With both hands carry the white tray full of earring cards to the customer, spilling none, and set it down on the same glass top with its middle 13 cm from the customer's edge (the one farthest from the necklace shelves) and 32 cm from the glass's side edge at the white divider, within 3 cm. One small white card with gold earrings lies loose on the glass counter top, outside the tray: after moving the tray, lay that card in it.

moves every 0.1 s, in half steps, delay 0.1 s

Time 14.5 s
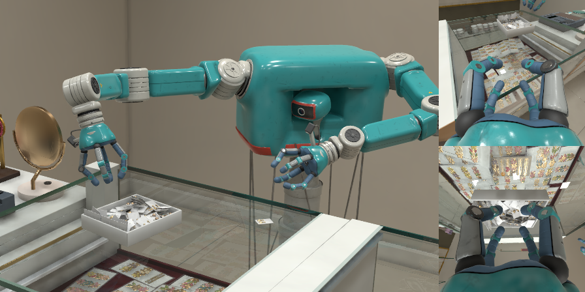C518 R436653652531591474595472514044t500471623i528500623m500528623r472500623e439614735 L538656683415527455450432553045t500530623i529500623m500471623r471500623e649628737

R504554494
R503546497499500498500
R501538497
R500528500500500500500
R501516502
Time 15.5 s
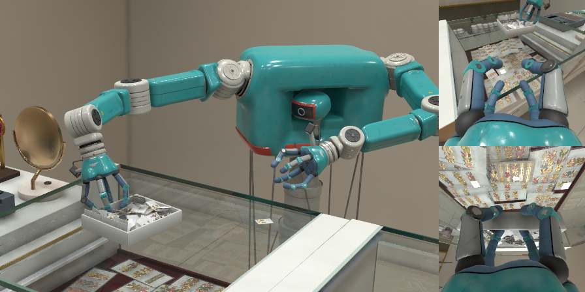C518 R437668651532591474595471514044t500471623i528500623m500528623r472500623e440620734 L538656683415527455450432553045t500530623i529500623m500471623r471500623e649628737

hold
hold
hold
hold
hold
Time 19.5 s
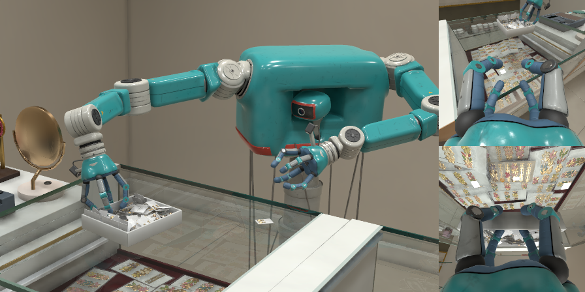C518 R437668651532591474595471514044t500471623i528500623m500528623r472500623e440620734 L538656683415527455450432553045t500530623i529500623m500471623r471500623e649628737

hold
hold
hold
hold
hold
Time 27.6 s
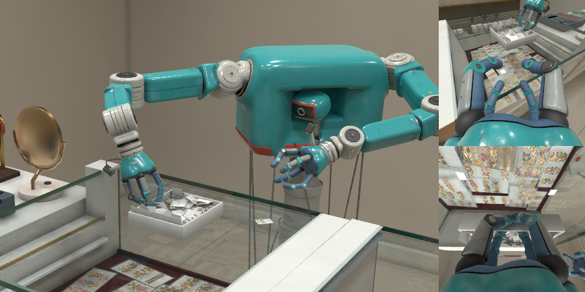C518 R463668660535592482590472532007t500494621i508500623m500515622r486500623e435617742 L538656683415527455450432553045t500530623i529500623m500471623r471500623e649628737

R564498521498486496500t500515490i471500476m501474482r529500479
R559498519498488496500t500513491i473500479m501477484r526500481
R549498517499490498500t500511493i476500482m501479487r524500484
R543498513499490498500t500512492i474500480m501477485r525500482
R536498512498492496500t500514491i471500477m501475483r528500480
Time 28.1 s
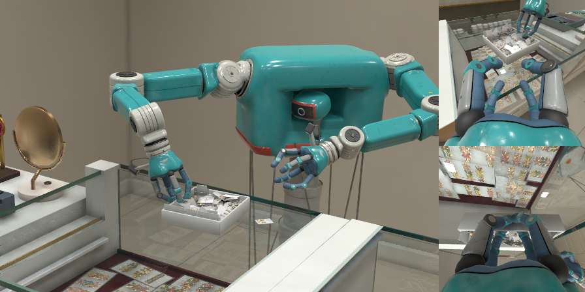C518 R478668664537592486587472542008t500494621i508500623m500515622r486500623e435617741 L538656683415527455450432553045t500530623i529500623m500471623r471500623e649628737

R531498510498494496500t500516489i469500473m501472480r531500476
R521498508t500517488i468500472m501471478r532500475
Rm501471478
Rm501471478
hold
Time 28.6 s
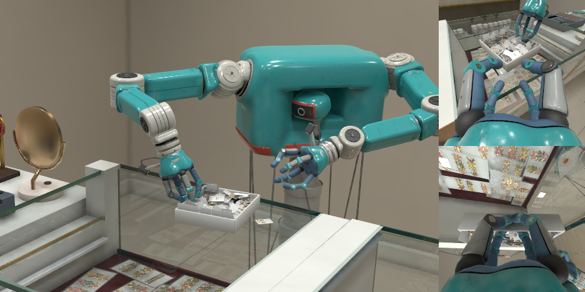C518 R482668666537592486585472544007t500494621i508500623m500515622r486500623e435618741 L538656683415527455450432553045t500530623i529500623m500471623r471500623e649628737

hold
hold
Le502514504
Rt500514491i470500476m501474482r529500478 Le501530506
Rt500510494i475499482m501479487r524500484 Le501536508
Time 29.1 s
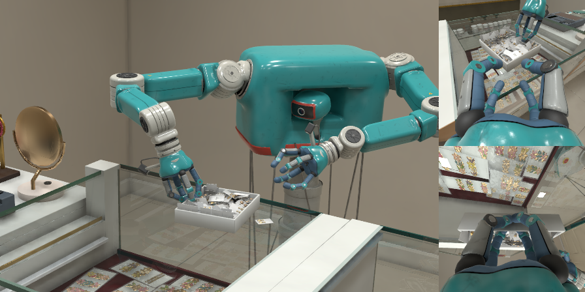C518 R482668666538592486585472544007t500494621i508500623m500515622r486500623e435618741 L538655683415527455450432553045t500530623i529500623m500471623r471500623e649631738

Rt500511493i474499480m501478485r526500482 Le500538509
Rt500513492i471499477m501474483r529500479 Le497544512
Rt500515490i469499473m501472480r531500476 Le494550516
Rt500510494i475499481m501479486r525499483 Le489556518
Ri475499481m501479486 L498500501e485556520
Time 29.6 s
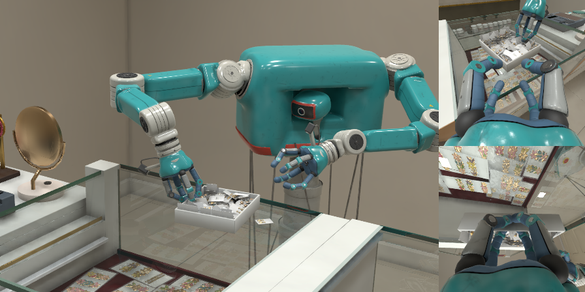C518 R482668666538592486585472544008t500494621i508500623m500515622r486500623e435618741 L538655683415527455450432553045t500530623i529500623m500471623r471500623e648643741

Rt500511494i474499480m501477486r526499482 L490506493501502497500e475530509
Rt500510494i474499480m501478486r525499482 L481514482502502495500e470500496
Ri474499480m501479486r525499483 L473518475501500493500e464478488
Ri474499480m501479486r525499483 L468522473501500493500
Rt500509495m501479487r525499483 L466522474502500495500
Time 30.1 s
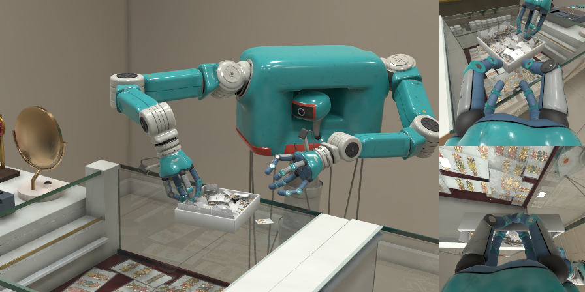C518 R482668666538592486585472544008t500494621i508500623m500515622r486500623e435618741 L533660678416532456447433552045t500530623i529500623m500471623r471500623e639643741

Rm501479487r525499483 L466520474502500495500
Rm502479487r525499483 L466514478
Rm502479487r525499483 L468508484
Rt500510494i473499478m502477485r526499481 L475502487
Rt500509495i474499480m502479487r525499483 L481500491
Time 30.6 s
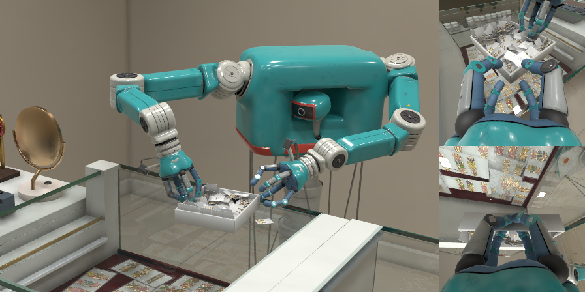C518 R482668666538592486585472544008t500494622i508500623m500515622r486500623e435618741 L524664673417534457446434552045t500530623i529500623m500471623r471500623e626639741

Ri474499480m502479487r525499483 L488500497
Ri474499480m502479486
Ri474499480m502478486
Ri474499480m502478486r525499482 L500498500
Ri474499480m502478486r525499482
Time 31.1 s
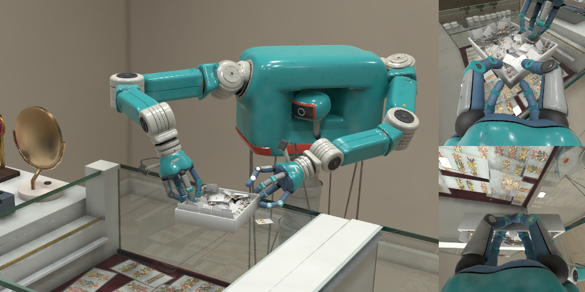C518 R482668666538592486585472544008t500494622i508500623m500515622r486500623e435618741 L523665672417534456446434552045t500530623i529500623m500471623r471500623e623639741

Ri474499480m502478486r525499482
Rt501508495i474499480m502478486r525499482 Lt500497500i497500500m500503500r503500500
Rm502478486r525499482 Lt500496500i495500500m500505500r505500500
Rm502478486r525499482 Lt500496500e501494497
Ri475499480m502478486r525499482 Lt500496500i495500500m500505500r505500500
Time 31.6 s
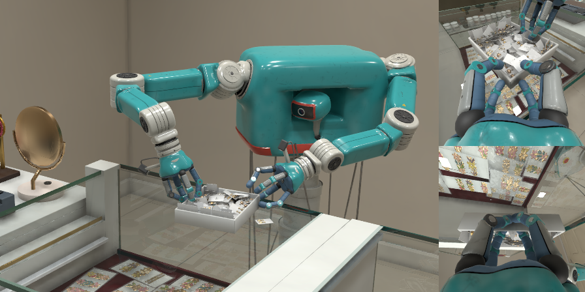C518 R482668666538592486585472544008t500494621i508500623m500515622r486500623e435618741 L523665672417534456446434552038t500526623i525500623m500475623r475500623e623639741

Ri475499480m502478486r525499482 Lt500496500i495500500m500505500r505500500
Rt501508496i474499480m502478486r525499482 Lt500496500i495500500m500499500r505500500
Rt501508496i474499480m502478486r525499482 Lt500496500i495500500m500499500r500500499
Rt501508496i474499480m502478486r525499482 Lt500496500i495500500r500500499
Rt501508496i474499480m502478486r525499482 Lt500496500i495500500r499500500
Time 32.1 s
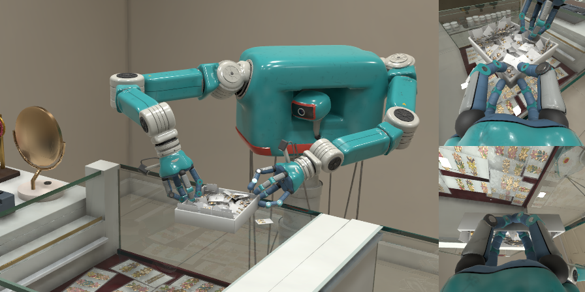C518 R482668666538592486585472544008t500494622i508500623m500515622r486500623e435618741 L523665672417534456446434552032t500520623i519500623m500475623r477500623e623639741

Rt501508496i474499480m502478486r525499482 Lt500496500i495500500
Rt501508496i474499480m502478486r525499482 Lt500496500i495500500
Rt501508496i474499480m502478486r526499482 Lt500496500i495500500
Rt501508496i474499480m502478486r526499482 Lt500496500i495500500
Rt501508496i474499480m502478486r526499482 Lt500496500i495500500
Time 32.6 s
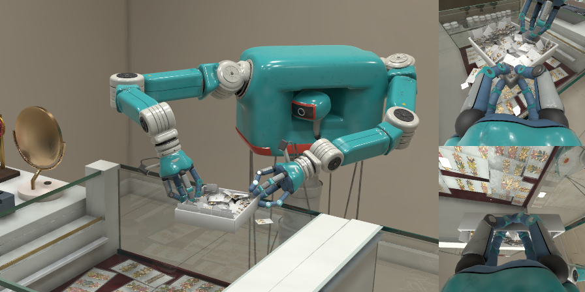C518 R482668666538592486585472544008t500494622i508500623m500515622r486500623e435618741 L523665672417534456446434552026t500514623i512500623m500475623r476500623e623639741

Rt501508496i474499480m502478486r526499482 Lt500496500
Rt501508496i474499480m502478486r526499482 Lt500499500i498500499m500503499r502500499
Rt501508496i474499480m502478486r526499482 Lt500497498i493500496m500509497r509500497
Rt501508496i474499480m502478486r526499482 Lt500498500i499500500m500503500r505500500
Rt501508496i474499480m502478486r526499482 Lt500498500i497500499m500504499r504500499
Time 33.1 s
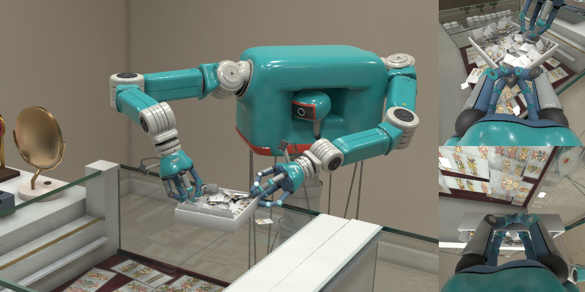C518 R482668666537592486585472544008t500494622i508500623m500515622r486500623e435618741 L523665672417534456446434552020t500510622i508500622m500476623r477500623e623639741

Rt501508496i474499480m502478486r526499482 Lt500496498i492500496m500509497r508500497
Ri474499480m502478486r526499482 L498498501
Ri474499479m502478486r526499481
Ri474499479m502478486r526499481 L498500501
Ri474499479m502478486r526499481
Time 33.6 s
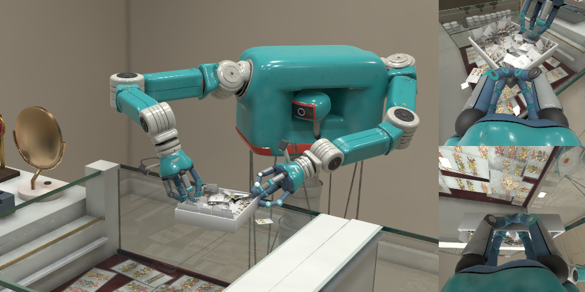C518 R482668666537592486585472544008t500494622i508500622m500515622r486500623e435618741 L523665672417534457446434552019t500508622i506500622m500476623r478500623e623639741

Ri474499480m502478486r526499482 L498502501
Ri474499480m502478486r526499482
Rt501510494i471499476m502475483r529499478
Rt501512492i469499473m502472480r531499475
Rt501514491i467499470m502470478r533499472
Rt501514491i467499470m502470477r533499472
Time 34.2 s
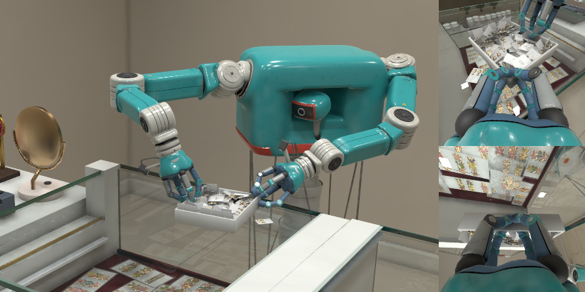C518 R482668666537592486585472544008t500494622i508500622m500515622r486500623e435618741 L523665672417534456446434552019t500508622i506500622m500476623r478500623e623639741

Rt501514491i467499470m502470477r533499472
Rt501514491i467499470m502470477r533499472
Rt501514491i467499470m502470477r533499472
Rt501514491i467499470m502470477r533499472
Rt501514491i467499470m502470477r533499472
Rt501514491i467499470m502470477r533499471
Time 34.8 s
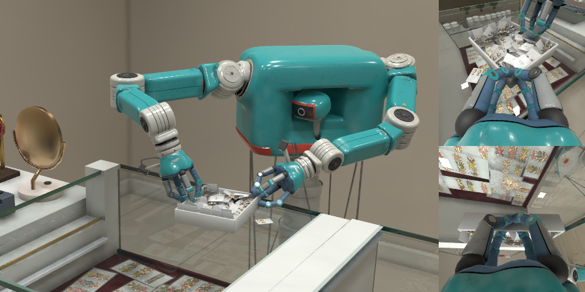C518 R482668666537592486585472544007t500494622i508500622m500515622r486500623e435618741 L523665672417534456446434552019t500508622i506500622m500476623r478500623e623639741

R500490500t501514491i467499470m502470477r533499471 L498494501
R501482502t501513491i467499470m502470477r533499472 L498484501
R501468502t501514491i467499470m502470477r533499472 L497472503
R501458506t501514491i467499470m502470477r533499472 L497464508
R497454512t501513492i467499470m502470478r533499472 L493460514500502500500
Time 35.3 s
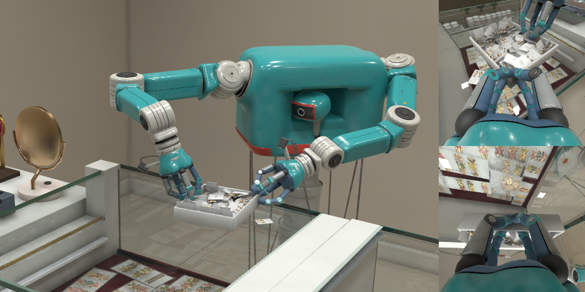C518 R482665666537592487585472544007t500494622i508500622m500515622r486500622e435616741 L523661672417535456445434552018t500508621i506500622m500477623r479500623e625635740

R492456521t501513492i467499470m503470478r533499472 L488462521
R483464536498502496500t501513492i467499470m503470477r533499472 L480468533501504502500
R477474552498506496500t501513492i467499470m503470477r533499472 L474480545499506503500
R472484561498506496500t501513492i467499470m503470477r533499472 L469488553498506501500
R471490561498504496500t501513492i467499470m503470477r533499472 L467494554500506500500
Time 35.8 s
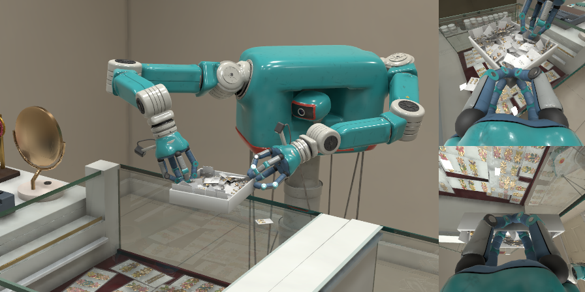C518 R477658675537592485587472541008t500494622i508500622m500515622r486500622e431603752 L519654679415534459447434553018t500508621i506500622m500477623r479500622e626632738

R473498556498504496500t501513492i467499470m503470477r533499472 L470504551500506500500
R476508550499504498500t501513492i467499470m503470477r533499472 L472514545501506502500
R484520538499504498500t501513492i467499470m503470477r533499472 L478526534
R491528524t501513492i467499470m503470477r533499472 L486534522500502500500
R496530511t501513492i467499470m503470477r533499472 L492534512
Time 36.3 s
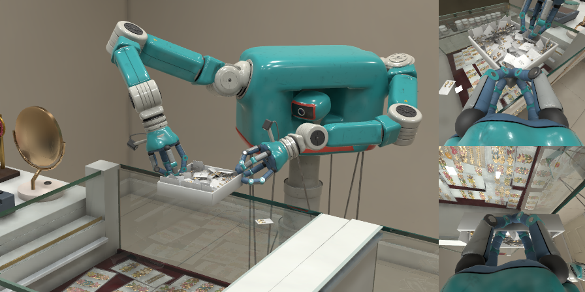C518 R471662687536592483589472537008t500494622i508500622m500515622r486500622e433586762 L513658690414535463449434555017t500508621i506500622m500477623r479500622e624638740

R499526503t501513492i467499470m503470477r533499472 L496530506
R503520501t501513492i467499470m503470477r533499472 L497524503
R503514501t501513492i467499470m503470477r533499472 L499518503
R503506501t501513492i467499469m503470477r533499471 L499508503
Rt501513492i467498469m503470477r533499471
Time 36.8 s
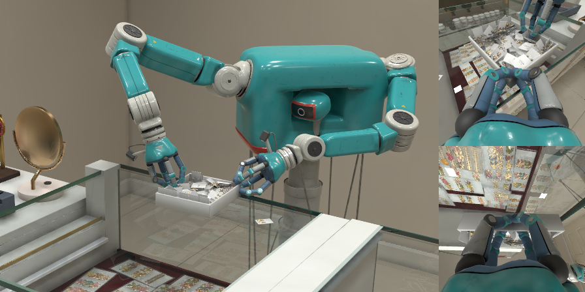C518 R470668688536592483589472537008t500494622i508500622m500515622r486500622e432589761 L512665691414534463450434556017t500508621i506500622m500477623r480500622e624641742

Rt501513492i467498470m503470477r533499472
Rt501513492i467498470m503470477r533498472
Rt501513492i467498469m503470477r533498471 Lm500507497
Rt501513492i467498469m503470477r533498471 Lt500502500i500500498m500504498r502500499
Rt501513493i467498470m503470477r533498472 L498502501t500512501i512500500m500499499r496500500
Rt501513493i467498470m503470477r533498472 L498500501t500518501i520500501m500495500r492500501
Rt501512493i467498470m503470477r533498472 L499498503t500517501i521500501m500493501r491500501
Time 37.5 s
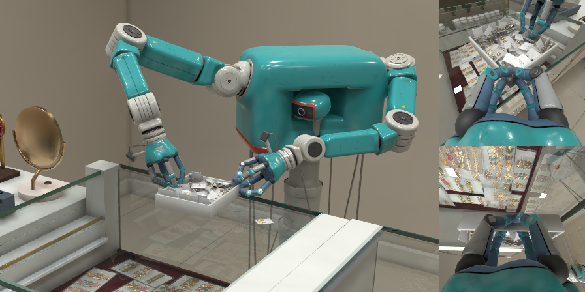C518 R470668688536592483589472537007t500494622i508500622m500515622r486500622e432589761 L512665691414535463450434556024t500515622i512500622m500477622r479500622e624641742

Rt501512492i467498469m503470477r533498471 L512492508r494500501
Rt501512492i467498469m503471477r533498471 L529488515i507500501m500497501
R497498499498502496500t501512492i467498469m503471477r533498471 L545486521
R490498498498504496500t501513493i467498470m503471478r533498472 L554484528
R481496497499506498500t501512493i467498470m503471478r533498472 L567480536
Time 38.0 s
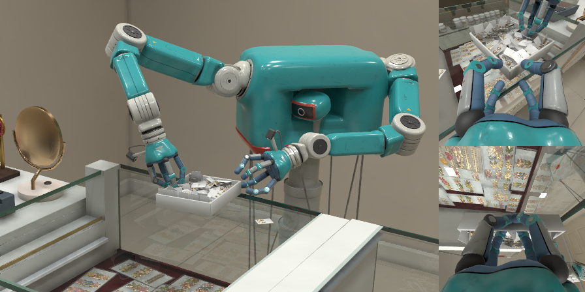C518 R470668688536592483589472536007t500494622i508500622m500514622r487500622e432589761 L521662696414535463450434555044t500529623i529500623m500471623r472500623e634646742

R477496497499508498500t501513492i467498469m503471478r532498472 L574478541
R476496495499510498500t501513492i467498469m503471478r532498472 L579476548e588514515
R479496496499508498500t501513492i467498469m503471478r532498472 L580476552
R484498498498506496500t501512492i467498469m503471478r532498472 L574476548
R488498499497506497500t501513492i467498469m503471478r532498472 L565480543
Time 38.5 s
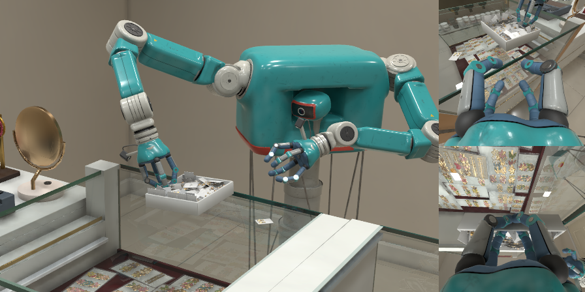C518 R465668687535592481591472531007t500494622i508500622m500514622r487500622e433587761 L540657706414535463449434555044t500529623i529500624m500471623r472500623e656650746

R493498499t501513492i467498469m503472478r532498472 L551484536500502500500
Rt501513492i467498469m503472478r532498472 L539486528
Rt501513492i467498469m503472478r532498472 L523490516
Rt501513492i467498469m503472479r532498473
Rt501513492i467498469m503472479r532498473 L499498503
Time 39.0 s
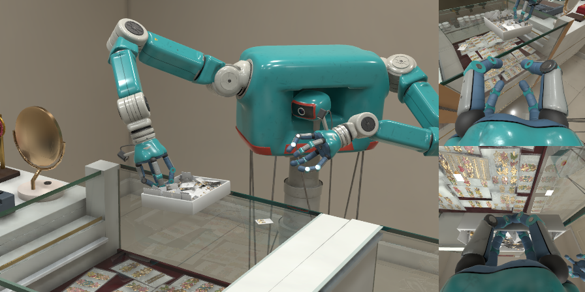C518 R464668687535591480591472529007t500494622i508500622m500514622r487500622e433586762 L551654713414534463450434556044t500529623i529500624m500471623r472500623e666650750

Rt501513492i467498469m503472479r532498473
R500498500499500498500t501513492i467498469m503472479r532498473
R500498500503500501500t501513492i467498469m503472479r532498473
R502498499504500505500t501513492i467498469m503472479r532498473
R502498499502500505500t501513492i467498469m503472479r532498473
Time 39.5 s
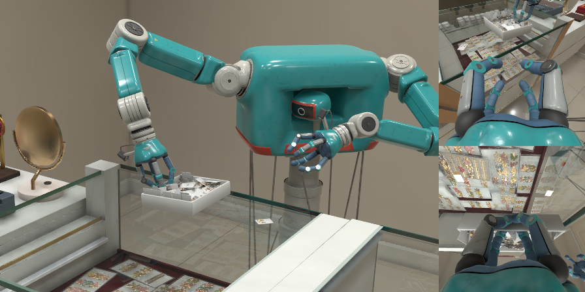C518 R463668687533592481592473528007t500494622i508500622m500514622r487500622e433587761 L551654713414534463450434556044t500529623i529500624m500471623r472500623e666650750

R502498499502500505500t501512492i467498469m503472479r532498473
R502498499502500504500t501513492i467498469m503472479r532498473
R500498500501500502500t501513492i467498469m503472479r532498473
R500498500t501513492i467498469m503472479r532498473
Rt501513492i467498469m504472479r532498473
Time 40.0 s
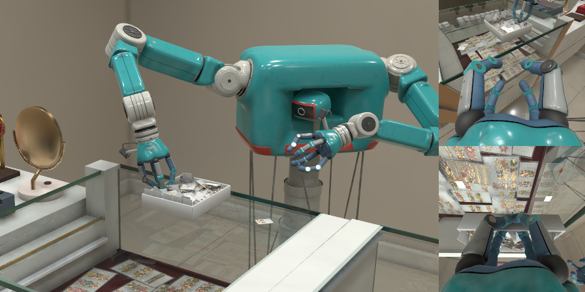C518 R464668687528595484593477528007t500494622i508500622m500514622r487500622e432589760 L551654713414534463450434556044t500529623i529500624m500471623r472500623e666650750

Rt501513492i467498469m504472479r532498473
Rt501513492i467498469m504472479r532498473
R500498500500500500500t501511494i472498477m502477485r527498480
Rt500504498i488499493m501490495r512499494
Rt500499500i501500500m500501500r499500500
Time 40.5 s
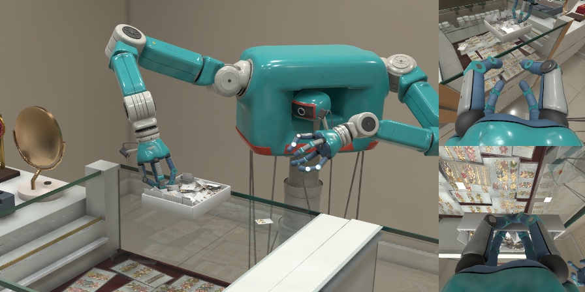C518 R464668687527595485593478528007t500494622i508500622m500514622r487500622e432590760 L551654713414534463450434556044t500529623i529500624m500471623r472500623e666650750

Rt500498500i502500500m500502500r498500500
Rt500497500i503500500m500503500r497500500
Rt500496500i504500500m500503500r497500500
Rt500484500i513500500m500512500r488500500
Rt500481500i516500500m500516500r485500500
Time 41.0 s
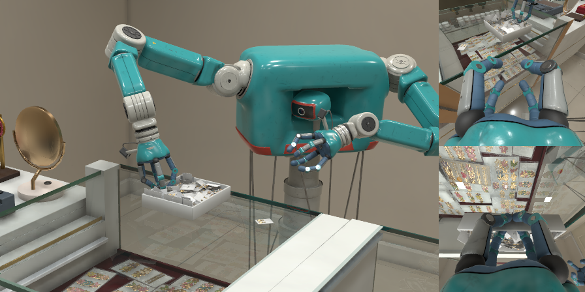C518 R464668686528595484593477528020t500487622i513500622m500520622r481500623e432590760 L551654713414534463450434556044t500529623i529500624m500471623r472500623e666650750

Rt500486501i513500501m500512501r489500501
Rt500495501m500507501
Rt500499501m500504501
Rr498500500
Ri501500500
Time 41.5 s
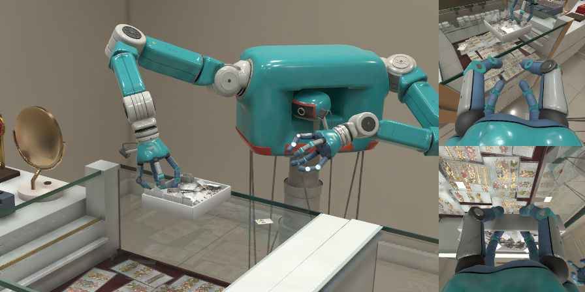C518 R464668686528595484593477528045t500473623i526500623m500532623r471500623e432590760 L551654713414534463450434556044t500529623i529500624m500471623r472500623e666650750

hold
R501494502
R501482502m500502500
R501468502m500500501r501500500
R501452502m500497500r503500500
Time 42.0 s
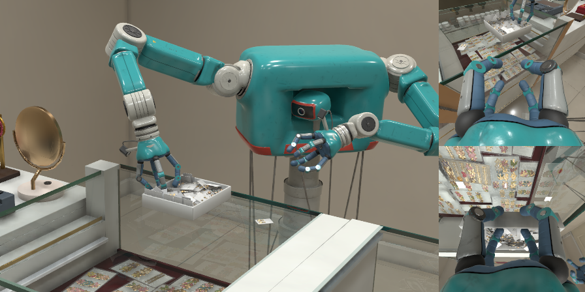C518 R464665687528595484593477528047t500473623i527500623m500533623r469500623e433587761 L551654713414534463450434556044t500529623i529500624m500471623r472500623e666650750

R499440503m500494500r504500500
R498434501
R501436502m500496500
R501458502
hold
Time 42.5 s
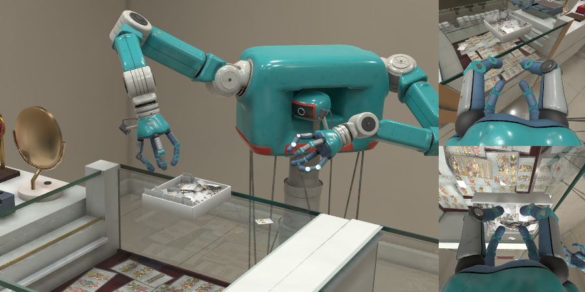C518 R464650687528595484593477528041t500473623i527500623m500527623r473500623e436580764 L551654713414534463450434556044t500529623i529500624m500471623r472500623e666650750

hold
hold
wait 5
Rt500498500i503500501m500501500r497500501
R498498501t500488503i517500504m500511503r483500504
Rt500474504i542500500m500528504r458500500
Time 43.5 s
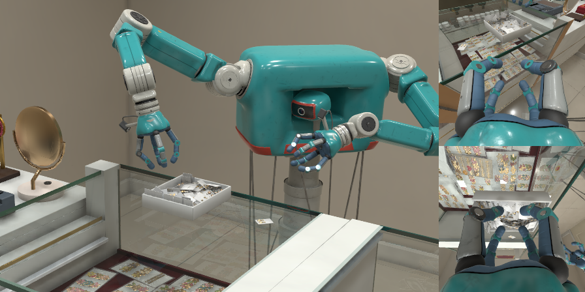C518 R464651687528595484593477528042t500472624i528500624m500528624r472500624e436580764 L551654713414534463450434556044t500529623i529500624m500471623r472500623e666650750

Rt500463500i560500488m500539500r440500488
R501498502t500467497i552500482m500535497r448500482
hold
Rt500491498i514500490m500510497r487500491
Rt500497499r494500495
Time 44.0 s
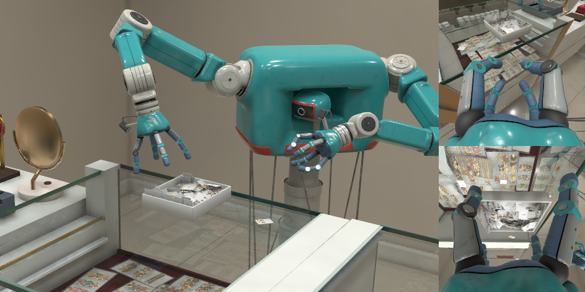C518 R464651687528595484593477528126t500429624i593500612m500571624r407500611e436580764 L551654713414534463450434556044t500529623i529500624m500471623r472500623e666650750

hold
R509496496498494501500t500508500m500493500r499500499
R528494485497480503500t500512500m500488500
R542494477499468507500t500511499
R547492472499466507500t500508499m500491499
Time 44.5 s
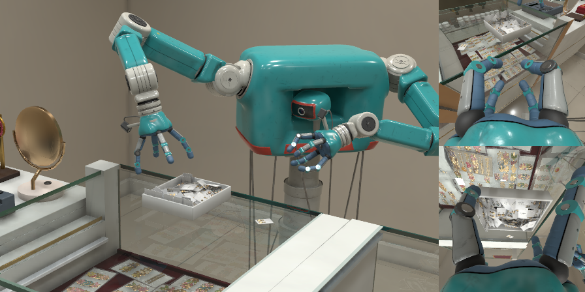C518 R468650684528595486590479537113t500437624i596500608m500563624r404500608e432591759 L551654713414534463450434556044t500529623i529500624m500471623r472500623e666650750

R546490471497466508500t500506499m500490499
R550490471495466509500t500505500m500489499
R553492472497464508500t500505500m500489500
R551494473497464508500t500506500m500488498
R549496473497464508500t500508500m500487495
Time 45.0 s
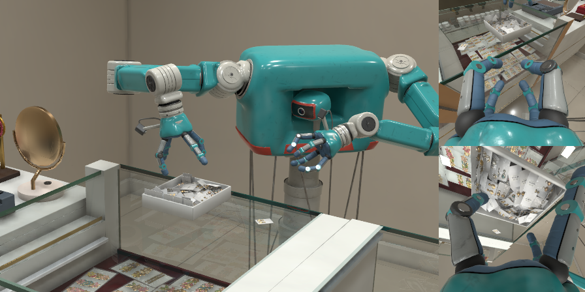C518 R481649676525597493574486565088t500446623i596500608m500548623r404500608e435613741 L551654713414535463450434556044t500529623i529500624m500471623r472500623e666650750

R552498474498464510500t500508500m500488492
R551500473498464510500t500508499m500487490
R551500473497466508500t500507498m500488493
R551502473497466508500t500509494m500496496
R549502473497464508500t500511492m500497499
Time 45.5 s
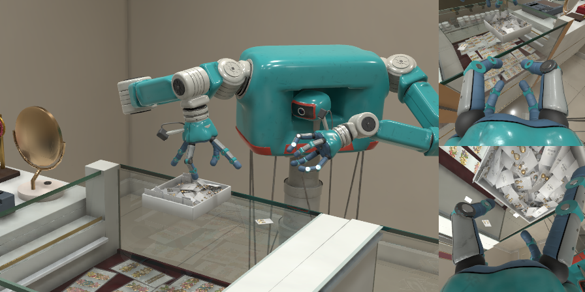C518 R495649668518598497549493587057t500459621i596500608m500529612r404500608e447619725 L551654713414535463450434556044t500529623i529500624m500471623r472500623e666650750

R549504473497464508500t500512491m500498500e544494461
R549506473497464508500t500510494m500497500e544486462
R549506473497466508500t500504500i499500501m500493497r501500501
R549510473499466507500t500494503i500500499m500499500r499500500
R549512473499464507500t500499499
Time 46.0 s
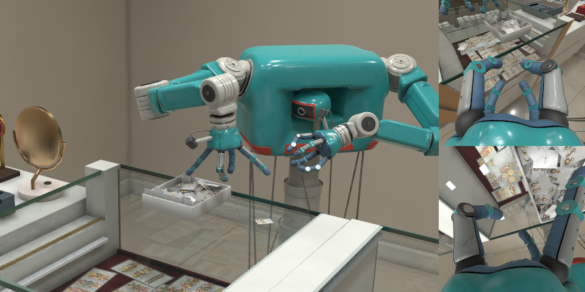C518 R508651661511599500518498598038t500472613i596500609m500524610r404500609e461618714 L551654713414534463450434556044t500529623i529500624m500471623r472500623e666650750

R550512475496464506500t500502497i501500499m500502501e550496471
R548512476496464506500e549488473
R548512474497466508500t500503499e553492476
R546512475497466508500
R545512478497468508500
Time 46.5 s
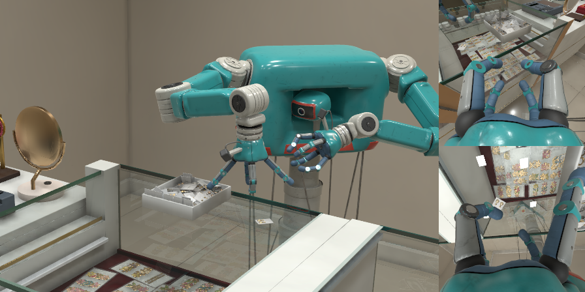C518 R521656653504600501485499599039t500473611i595500610m500525611r405500609e476616707 L551654713414535463450434556044t500529623i529500624m500471623r472500623e666651750

R534508483496474506500
R516502493
hold
hold
R501520502
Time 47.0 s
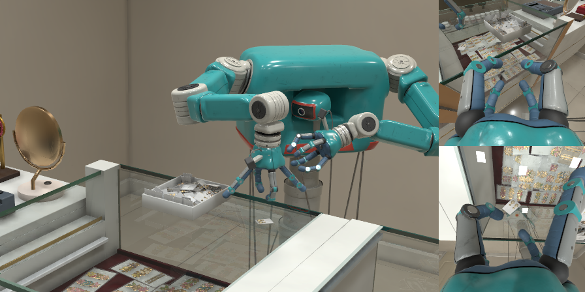C518 R527657650500600500470500595038t500474611i595500610m500525611r405500609e481616705 L551654713414535463450434556044t500529623i529500624m500471623r472500623e666650750

R502542504
R502550504
R501546502
R501540502 L501496502
R501534502
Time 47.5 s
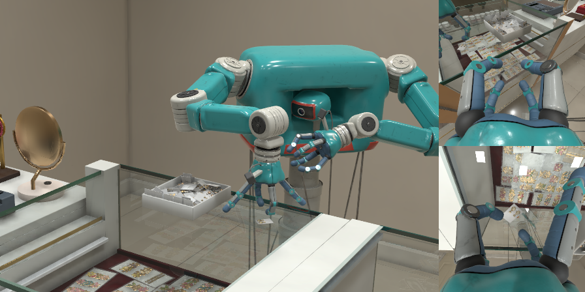C518 R528669650500600500471500596038t500474611i595500610m500525611r405500609e481622706 L551654713414535463450434556044t500529623i529500624m500471623r472500623e666650750

R499526503
R499516503
R499506503
hold
hold
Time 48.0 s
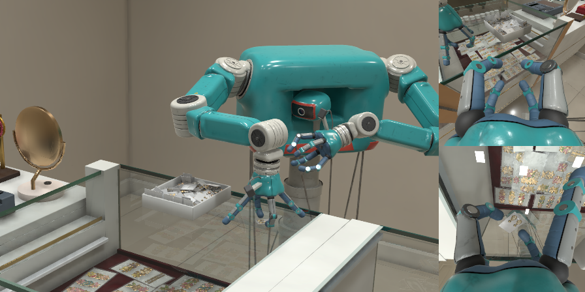C518 R528674650500600499471501596038t500474611i595500610m500525611r405500609e481624706 L551654713414534463450434556044t500529623i529500624m500471623r472500623e666650750

Rt500508500i501500499m500492501r499500499
Rt500512500m500489501
Rt500511500m500488500
Rt500500499m500499500
Rt500500498i501500499m500496497r500500499
Rt500502496i498500502m500493495r502500502
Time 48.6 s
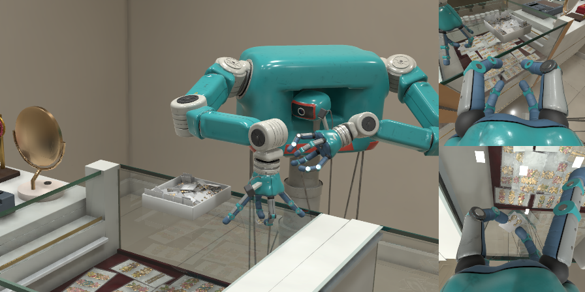C518 R528674650500600500471500596021t500482611i594500610m500517611r406500610e481624706 L551654713414534463450434556044t500529623i529500624m500471623r472500623e666650750

R500496500t500505497i495500504m500491495r505500504
R501488502i494500505m500492496r506500505
R501476502i493500505r507500505
R499464503
R499454503i496500503r504500503
